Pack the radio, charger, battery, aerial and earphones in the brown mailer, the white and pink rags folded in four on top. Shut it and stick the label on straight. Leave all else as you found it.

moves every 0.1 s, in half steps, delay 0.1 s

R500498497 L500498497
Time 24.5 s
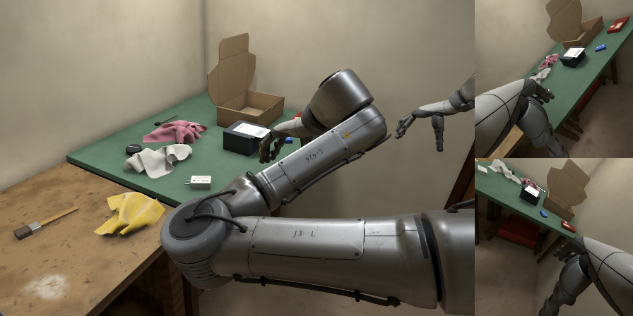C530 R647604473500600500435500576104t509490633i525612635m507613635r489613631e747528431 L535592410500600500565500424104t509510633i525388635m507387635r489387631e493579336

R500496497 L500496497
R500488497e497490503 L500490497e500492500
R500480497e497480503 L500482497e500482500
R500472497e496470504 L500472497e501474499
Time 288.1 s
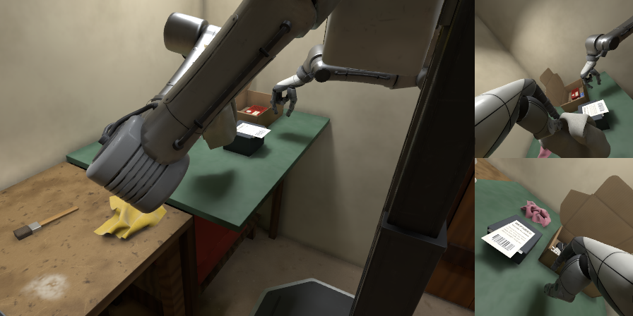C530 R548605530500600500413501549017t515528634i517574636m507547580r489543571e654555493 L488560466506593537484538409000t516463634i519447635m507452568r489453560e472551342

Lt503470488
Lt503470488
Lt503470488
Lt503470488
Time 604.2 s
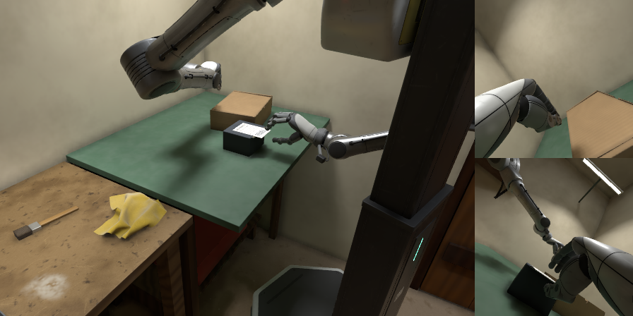C530 R536612497426551544456414526032t515527634i525575635m507575635r489576631e650564435 L487589553522579558472562427000t518454635i518445636m507452571r489455563e458541424

Lt503477490
Lt503477490
Lt503476490
R500500500 Lt503476490
Lt503476490
Lt503477490
Lt503477490
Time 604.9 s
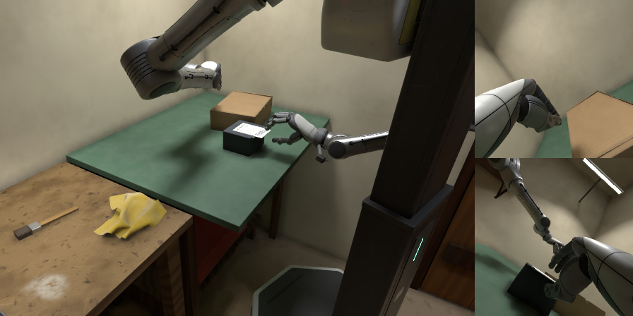C530 R536612497426551544456414526032t515527634i525575635m507575635r489576631e650564435 L487589553522579558472562427000t518455635i518445636m507452571r489455563e458541423

Lt503476490
Lt503476490
Lt503476490
Lt503477490
Lt503477490
Lt503476490
Lt503476490
Lt503476490
Lt503477490
Lt503477490
Lt503476490
Lt503476490
Lt503476490
Lt503477490
Lt503477490
Lt503476490
Lt503476490
Lt503476490
Lt503477490
Lt503477490
Lt503476490
Lt503476490
Lt503476490
Lt503477490
Lt503477490
Lt503476490
Lt503476490
Lt503476490
Lt503477490
Lt503477490
R500498500 Lt503476490
R496498501501500501500 Lt503476490
R492498506 Lt503476490
R489500509 Lt503477490
R487500510499500501500 Lt503477490
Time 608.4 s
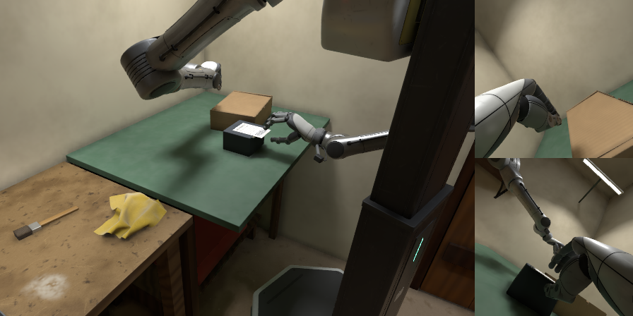C530 R534612499426551544456414525032t515527634i525575635m507575635r489576631e648565436 L487589553522579558472562427000t518455635i518445636m507452571r489455563e458541423

R483498511500500503500 Lt503476490
R483498511e489512517 Lt503476490
R485500510e493510518 Lt503476490
R489498509e494508517 Lt503477490
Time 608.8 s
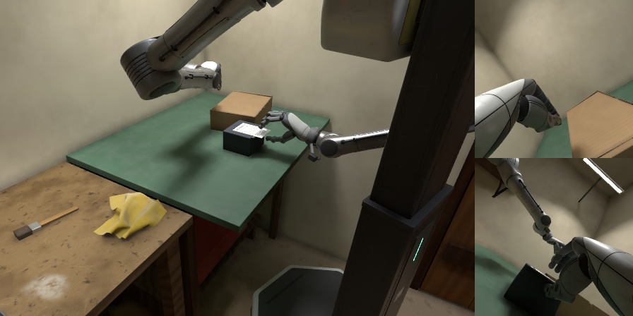C530 R530612501425550544457413525032t515527634i525575635m507575635r489576631e646567439 L487589553522579558472562427000t518454635i518445636m507452571r489455563e458541423

R494498506e497506514 Lt503477490
R497500503 L503498500t503476490
Lt503476490
Lt503476490
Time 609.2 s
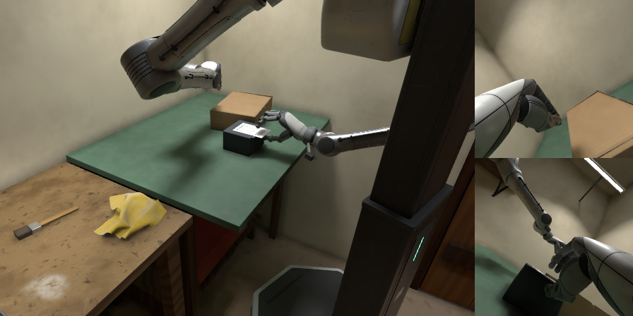C530 R529612502425550544457413525032t515527634i525575635m507575635r489576631e645568441 L487589554522579558472562427000t518455635i518445636m507452571r489455563e458541424

Lt503477490
Lt503477490
Rt500501500i500499500m500498500r500498500 Lt503476490
Rt501505500i500495500m500495500r500495500 Lt503476490
Rm500495500r500495500 Lt503476490
Ri500495500m500495500r500495500 Lt503477490
Rt500503500i500495500m500495500r500495500 Lt503477490
Rt500503500i500495500m500495500r500495500 Lt503476490
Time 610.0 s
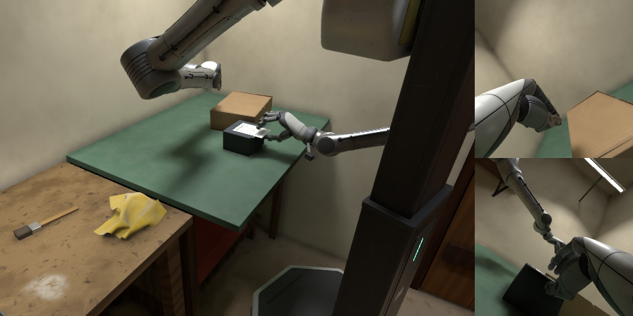C530 R529612502425550544457413525021t515532634i525569635m507569635r489570631e645568441 L487589554522579558472562427000t518455635i518445636m507452571r489455563e458541424

Ri500495500m500495500r500495500 Lt503476490
Rt501503500i500495500m500495500r500495500 Lt503476490
Rt501504500i500495500m500495500r500495500 Lt503477490
Ri500495500m500495500r500495500 Lt503477490
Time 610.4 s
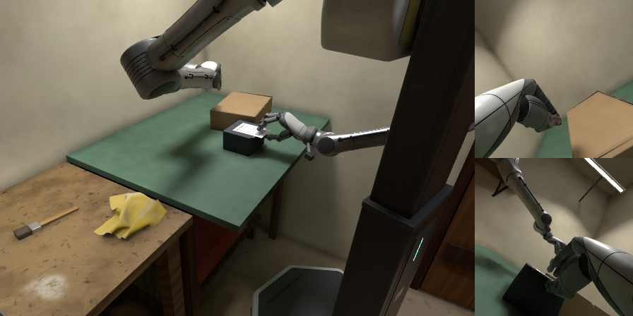C530 R529612502425550544457413525012t516535634i525563636m507563636r489563632e645568441 L487589554522579558472562427000t518454635i518445636m507452571r489455563e458541424

Rt501504500i500495500m500495500r500494500 Lt503476490
Rt501504501i500495500m500494500r500494500 Lt503476490
Ri500495500 Lt503476490
Rt501504500 Lt503477490
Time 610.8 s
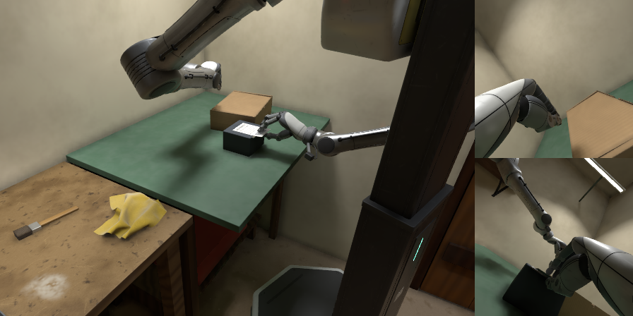C530 R529612502425550544457413525002t517539635i525557636m507557636r489557632e645568441 L487589554522579558472562427000t518454635i518445636m507452571r489455563e458541424

Rt500505499i499497499m500498499r500497500 Lt503477490
Rt501513495i498494497m500496497r500496500 Lt503476490
Rt502520492i497490495m499493496 Lt503476490
Rt502521491i497488495r500496498 Lt503476490
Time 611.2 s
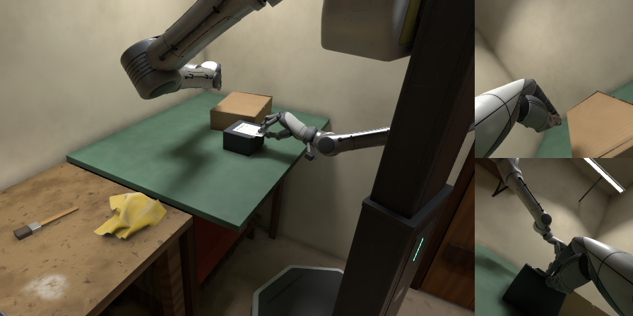C530 R529612502425550544457413525000t517542634i525556635m507556636r489554632e645568441 L487589554522579558472562427000t518454635i518445636m507452571r489455563e458541424

Rt502520492m499492496r500494497 Lt503477490
Rt502519492 Lt503477490
Rt501519492r500495498 Lt503476490
Rt501519492 Lt503476490
Rt501519492m500493497 Lt503476490
Rt501519492 Lt503477490
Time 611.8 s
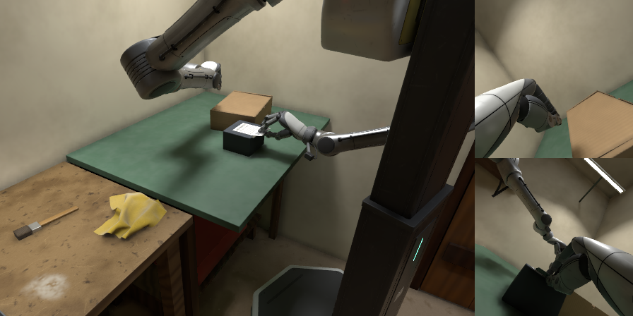C530 R528612502425549544457413525000t517542634i524555635m507555635r489554632e645568441 L487589554522579558472562427000t518454635i518445636m507452571r489455563e458541424

Rt501519493 Lt503477490
Rt501519492 Lt503476490
Rt501519492 Lt503476490
Rt500519492 Lt503476490
Rt500519493 Lt503477490
R503498500t500519493 Lt503477490
R503496500t500519493 Lt503476490
R501494501t500519493i499490496 Lt503476490
R500490500t500520493 Lt503476490
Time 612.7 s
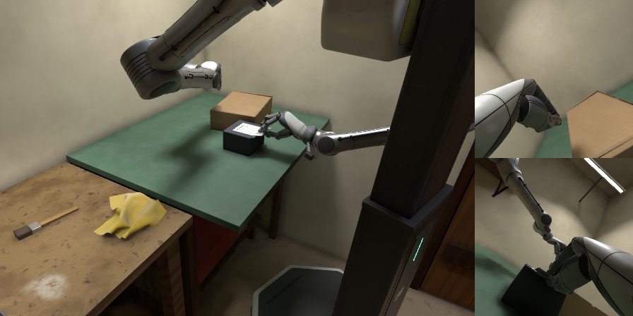C530 R528611502425550544457413525000t517542634i524554635m507555635r489553632e645568441 L487589554522579558472562427000t518454635i518445636m507452571r489455563e458541424

R499488501t500519492r500495497 Lt503477490
R499488501t500519492i498491496 Lt503477490
R499488501t500519493r500496498 Lt503476490
R499488501t499518493r500499499 Lt503476490
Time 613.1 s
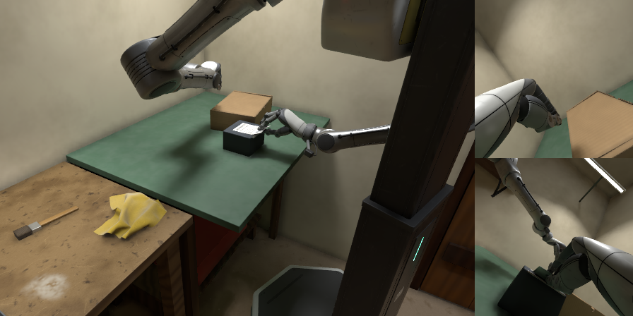C530 R528609502425550544457413525000t517543634i525554635m507554635r489551630e645567440 L487589554522579558472562427000t518455635i518445636m507452571r489455563e458541424

R499490501t499518493 Lt503476490
R499490501t499518493 Lt503477490
R499488501t499518493r500501500 Lt503477490
R499486501t499518493 Lt503476490
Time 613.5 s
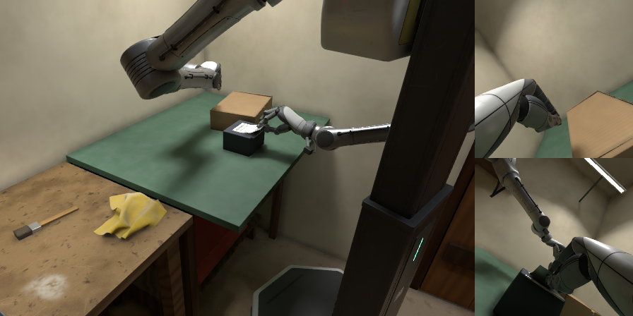C530 R527607503425550544457413525000t517543634i525554635m507555636r489550629e645567439 L487589554522579558472562427000t518455635i518445636m507452571r489455563e458541424

R499488501t499518493m499493496 Lt503476490
R500488500t499518493 Lt503476490
R500488500t499518493 Lt503477490
R499488501t499517493e503502506 Lt503477490
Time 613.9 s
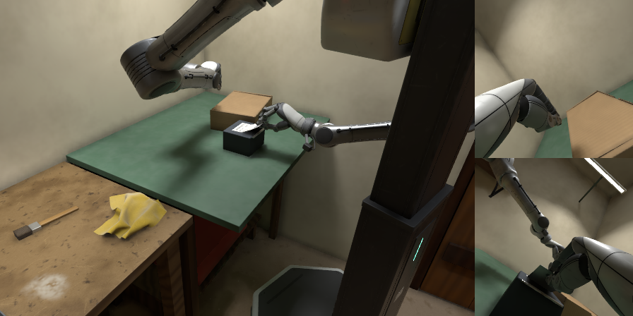C530 R526604503425550544457413525000t517543634i525554635m507555635r489551630e645567438 L487589554522579558472562427000t518454635i518445636m507452571r489455563e458541424

R499488501t499517493e506504508 Lt503476490
R500488503t499517493 Lt503476490
R500488503t498517493 Lt503476490
R499488501t498517493 Lt503477490
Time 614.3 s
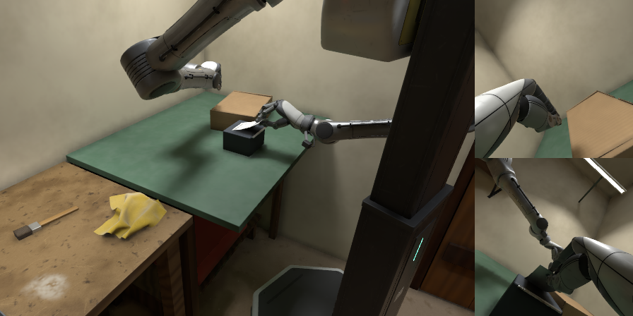C530 R526602504425550544457413525000t517543634i525554635m507555635r489551630e646567439 L487589554522579558472562427000t518454635i518445636m507452571r489455563e458541424

R499488501t498517493 Lt503477490
R499488501t498517493 Lt503476490
R499488501t498517493 Lt503476490
R499488501t498517493 Lt503476490
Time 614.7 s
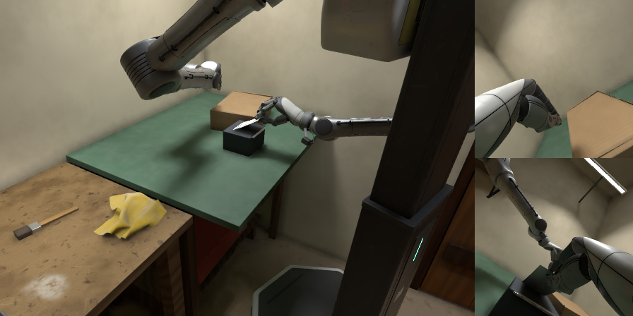C530 R525600504425550544457413525000t517543634i525554635m507555635r489551630e645567438 L487589554522578558472562427000t518455635i518445636m507452571r489455563e458541424

R499488501t498517493 Lt503477490
R499488501t498517493 Lt503477490
R499488501499500501500t498517493 Lt503476490
R499488501t498517493e501502507 Lt503476490
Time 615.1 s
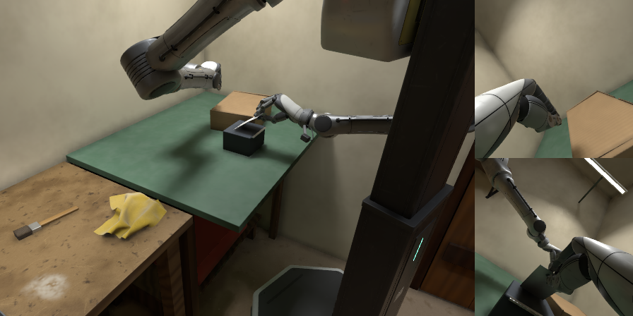C530 R524597505425550544457413525000t517543634i525554635m507555635r489551630e644566437 L487589554522579558472562427000t518455635i518445636m507452571r489455563e458541424

R499488501t498517493e503502508 Lt503476490
R500488503t498517493e501502504 Lt503477490
R500488503t497517493e499502501 Lt503477490
R499488501t497517493e499502501 Lt503476490
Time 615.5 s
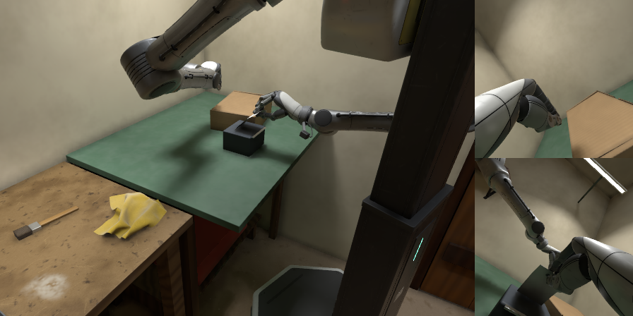C530 R523595505425550544457413526000t517543634i525554635m507555635r489551630e645567438 L487589554522579558472562427000t518455635i518445636m507452571r489455563e458541424

R499488501t497517493e499500501 Lt503476490
R499490501t497517493e499500504 Lt503476490
R500494500t497517493e500502506 Lt503477490
Rt497517493 Lt503477490
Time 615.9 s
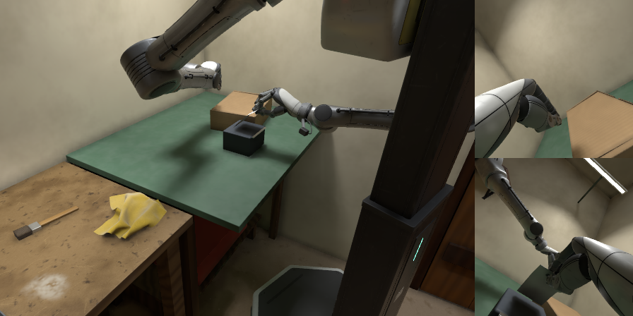C530 R522593506425550544457413526000t517543633i525554635m507555635r489551630e645567439 L487589554522579558472562427000t518454635i518445636m507452571r489455563e458541424

Rt497517493 Lt503476490
Rt497517493 Lt503476490
Rt497517493 Lt503476490
Rt497517493 Lt503477490
Rt497517493 Lt503477490
Rt497517493 Lt503476490
Rt497517494 Lt503476490
Rt496517494 Lt503476490
Rt496517494 Lt503477490
Rt496517493 Lt503477490
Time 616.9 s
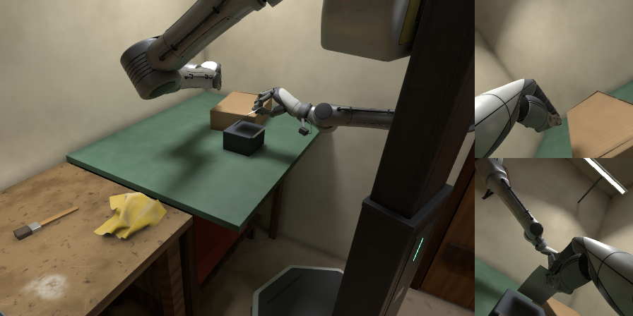C530 R522593506425550544457413526000t517543634i525554635m507555635r489551630e645567439 L487589554522579558472562427000t518455635i518445636m507452571r489455563e458541424

Rt496517493 Lt503476490
Rt496517493 Lt503476490
Rt496517493 Lt503476490
Rt496517493 Lt503477490
Rt496517493 Lt503477490
Rt496517493 Lt503476490
Rt496516493 Lt503476490
Rt496516493i498491496 Lt503476490
Rt496516494 Lt503477490
Rt496517494 Lt503477490
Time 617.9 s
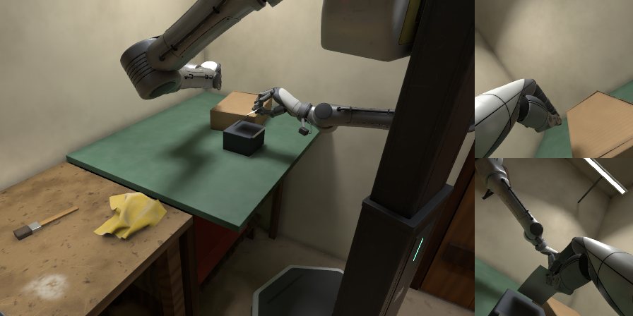C530 R522593506425550544457413526000t517543633i525554635m507555635r489551630e645567439 L487589554522579558472562427000t518454635i518445636m507452571r489455563e458541424

Rt496517494i498492497 Lt503476490
Rt496517494 Lt503476490
Rt495517493 Lt503476490
Rt495516493 Lt503477490
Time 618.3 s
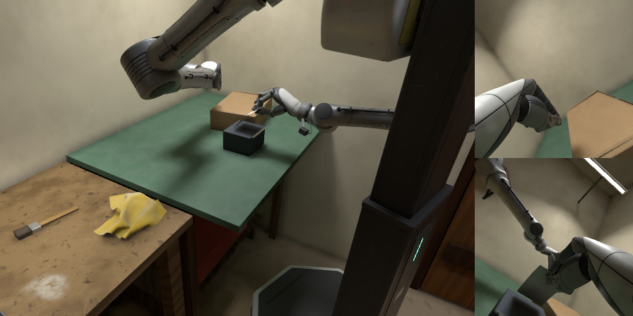C530 R522593506425550544457413526000t517543634i526554635m507555635r489551630e645567439 L487589554522579558472562427000t518454635i518445636m507452571r489455563e458541424

Rt495516493 Lt503477490
Rt495516494 Lt503476490
Rt495516494i497492496 Lt503476490
Rt495516494 Lt503476490
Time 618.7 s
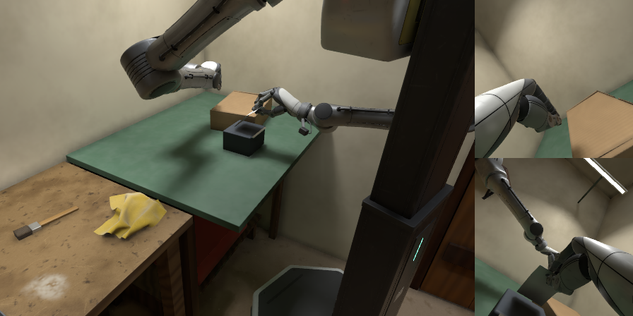C530 R522593506425550544457413526000t517543633i526554635m507555635r489551630e645567439 L487589554522579558472562427000t518454635i518445636m507452571r489455563e458541424

Rt495517494 Lt503477490
Rt495516494i498491496 Lt503477490
Rt495516494 Lt503476490
Rt495516494 Lt503476490
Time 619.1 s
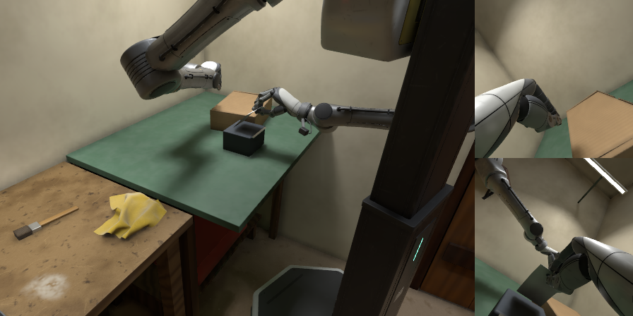C530 R522593506425550544457413526000t517543634i525555635m507555635r489551630e645567439 L487589554522579558472562427000t518455635i518445636m507452571r489455563e458541424

Rt495516494 Lt503476490
Rt495516494 Lt503477490
Rt495516494 Lt503477490
Rt495516494 Lt503476490
Rt495516494 Lt503476490
Rt494516494 Lt503476490
Rt494516494 Lt503477490
Rt494516494 Lt503477490
Rt494516494 Lt503476490
Rt494516494 Lt503476490
Rt494516494 Lt503476490
Rt494516494 Lt503477490
Rt494516494 Lt503477490
Rt494516494 Lt503476490
Rt494516494 Lt503476490
Rt494516494m499492496 Lt503476490
Rt494516494 Lt503477490
R503498500t494516494 Lt503477490
R503494506t494516494 Lt503476490
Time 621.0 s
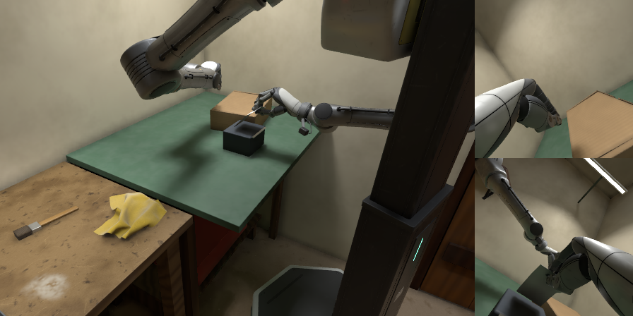C530 R522593506425550544457413526000t517543634i525554635m506555635r489551630e645567439 L487589554522579558472562427000t518455635i518445636m507452571r489455563e458541424

R504490510t494516494 Lt503476490
R504484518500498500500t494516494 Lt503476490
R506480525t494516494 Lt503477490
R507478532501498499500t494516494 Lt503477490
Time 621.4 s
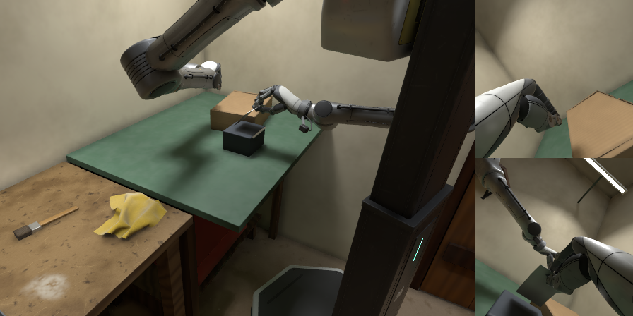C530 R523591509425550543457413525000t517543634i525554635m506555635r489551630e646568441 L487589554522578558472562427000t518454635i518445636m507452571r489455563e458541424

R507476538t494516494 Lt503476490
R507480544501498501500t494516494 Lt503476490
R509488545500496500500t494516494 Lt503476490
R507494547500496500500t494516494 Lt503477490
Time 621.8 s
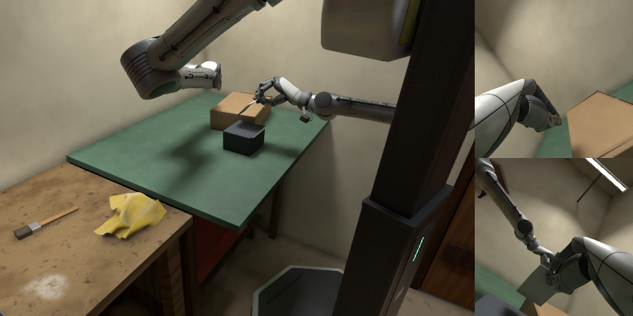C530 R524586518424550542456413524000t517543634i525554635m506555635r489551630e647570448 L487589554522578558472562427000t518454635i518445636m507452571r489455563e458541424

R507496547500496500500t494516494 Lt503477490
R507498547500496500500t494516494 Lt503476490
R509496548501496501500t494516494 Lt503476490
R507498547501496501500t494516494 Lt503476490
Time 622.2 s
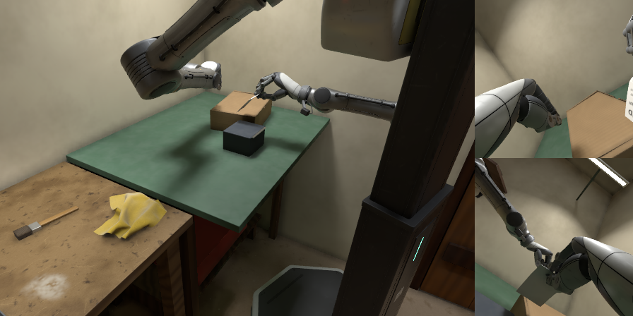C530 R525586527423550539455414523000t517543634i525554635m506555635r489551630e648572456 L487589554522579558472562427000t518455635i518445636m507452571r489455563e458541424

R507500547500496500500t494516494 Lt503477490
R507498547500496500500t494516494 Lt503477490
R507498547500496500500t494516494 Lt503476490
R509498545500496500500t494516494 Lt503476490
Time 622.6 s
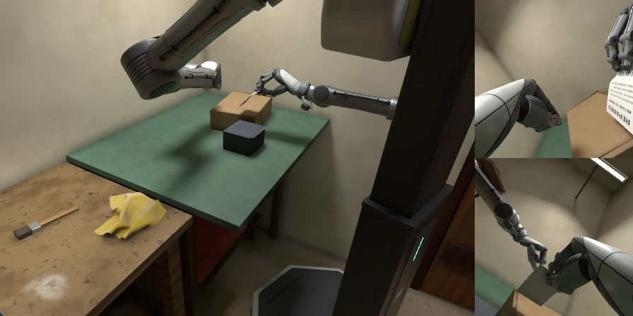C530 R526586539421550536455413521000t517543634i525554635m506555635r489551630e651574472 L487589554522579558472562427000t518455635i518445636m507452571r489455563e458541423

R509498545500496500500t494516494 Lt503476490
R505498547500496500500t494516494 Lt503477490
R502500547500494500500t494516494 Lt503477490
R499502547t494516494 Lt503476490
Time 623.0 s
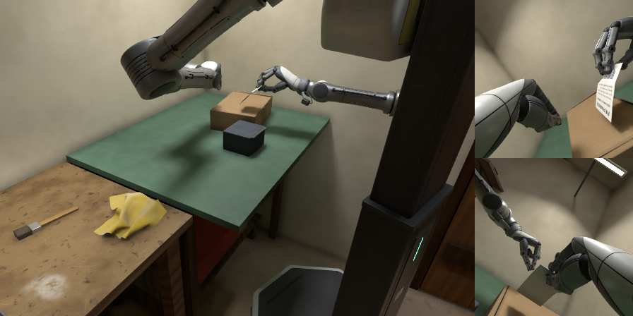C530 R527586549420550533454413520000t517543634i525554635m506555635r489551630e654573487 L487589554522579558472562427000t518455635i518445636m507452571r489455563e458541423

R495504545501496499500t494516494 Lt503476490
R488502541t494516494 Lt503476490
R483504540t494516494 Lt503477490
R479506538500500500500t494516494 Lt503477490
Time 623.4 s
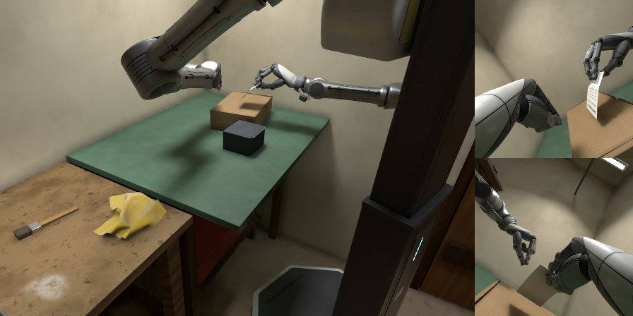C530 R525587559419550531453413518000t517543634i525554635m506555635r489551630e652572498 L487589554522579558472562427000t518454635i518445636m507452571r489455563e458541423

R476506536t494516494 Lt503476490
R478506531500498500500t494516494 Lt503476490
R479506527t494516494 Lt503476490
R485504521t494516494 Lt503477490
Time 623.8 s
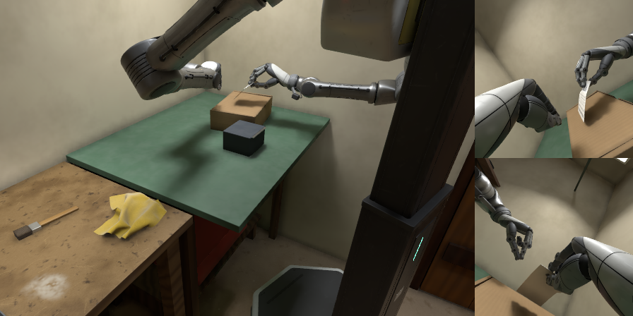C530 R520589566419550531453413517000t517543634i525554635m506555635r489551630e648571506 L487589554522579558472562427000t518454635i518445636m507452571r489455563e458541423

R490502513t494516494 Lt503477490
R496500504t494516494 Lt503476490
Rt494516494 Lt503476490
Rt494516494 Lt503476490
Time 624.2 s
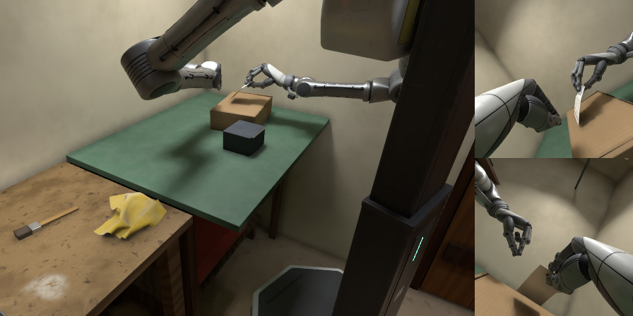C530 R517590570419550531453413517000t517543634i525554635m506555635r489551630e645571509 L487589554522579558472562427000t518455635i518445636m507452571r489455563e458541423

Rt494516493 Lt503477490
Rt494516493 Lt503477490
Rt494516494 Lt503476490
Rt494516494 Lt503476490
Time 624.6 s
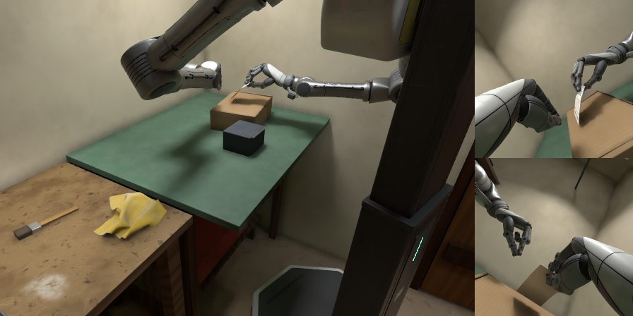C530 R517590570419550531453413517000t517543633i525554635m506554635r489551630e645571509 L487589554522579558472562427000t518455635i518445636m507452571r489455563e458541423

R500498497t494516494 Lt503476490
Rt494516494 Lt503477490
Rt494516494 Lt503477490
Rt494516494 Lt503476490
Rt494516494 Lt503476490
Rt494516494 Lt503476490
Rt494516494 Lt503477490
Rt494516494 Lt503477490
Rt494516494 Lt503476490
Rt494516494 Lt503476490
Rt494516494 Lt503476490
Rt494516494 Lt503477490
Rt494516494 Lt503477490
Rt494516494 Lt503476490
Rt494516494 Lt503476490
Rt494516494 Lt503476490
Rt494516494 Lt503477490
Rt494516494 Lt503477490
Rt494516494 Lt503476490
Rt494516494 Lt503476490
Rt494516493 Lt503476490
Rt494516493 Lt503477490
Rt494516494 Lt503477490
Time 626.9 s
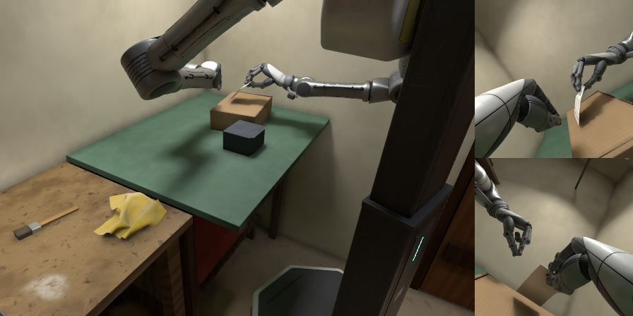C530 R517590570419550531453413517000t517543633i525554635m506554635r489551630e645571509 L487589554522579558472562427000t518455635i518445636m507452571r489455563e458541423

Rt494516494 Lt503476490
Rt494516494 Lt503476490
Rt494516494 Lt503476490
Rt494516494 Lt503477490
Rt494516494m500492495 Lt503477490
Rt494516494 Lt503476490
Rt494516494 Lt503476490
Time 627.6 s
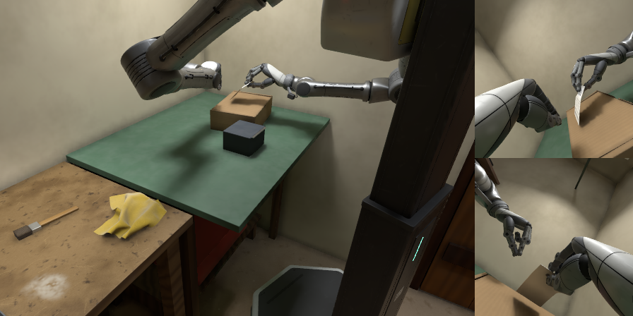C530 R517590570419550531453413517000t517543633i525554635m507554635r489551630e645571509 L487589554522579558472562427000t518455635i518445636m507452571r489455563e458541423

Rt494516494m498493496 Lt503476490
Rt494516494 Lt503477490
Rt494516494 Lt503477490
Rt494516494 Lt503476490
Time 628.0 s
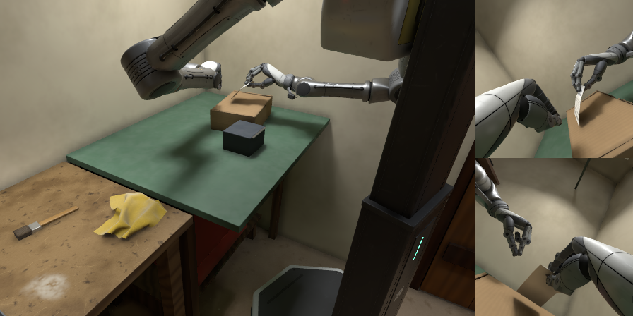C530 R517590570419550531453413517000t517543633i525554635m507554635r489551630e645571509 L487589554522579558472562427000t518455635i518445636m507452571r489455563e458541423

Rt494516494m500492496 Lt503476490
Rt494516494 L504498499t503476490
R499502499t494516494 L506500500t503477490
R497504500t494516494m499493496 L506500500t503477490
R496506501t494516494 L506500500t503476490
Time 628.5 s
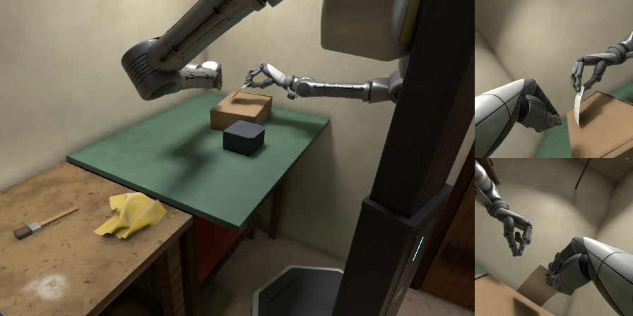C530 R517590570419550531453413517000t517543633i525554635m507554635r489551630e644571509 L488589554522579558472562427000t518455635i518445636m507452571r489455563e459541424

R499510501t494516494 L506500500t503476490
R501510499499502501500t494516494 L506500500497500500500t503476490
R506510497t494516494 L506500500t503477490
R510510496t494516494 L506500500t503477490
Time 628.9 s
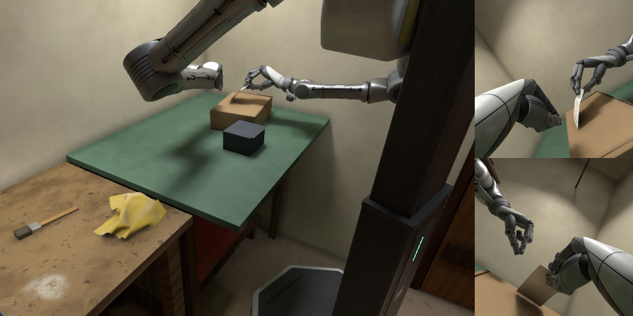C530 R517592570419550531454413518000t517543633i525554635m507554635r489551630e644571509 L489590554522579557472561426000t518454635i518445636m507452571r489455563e459542424

R511508494t494516494 L506500503t503476490
R511506494t494516494 L506502506t503476490
R510508496t494516494 L509504511t503476490
R510510496t494516494 L511504514t503477490
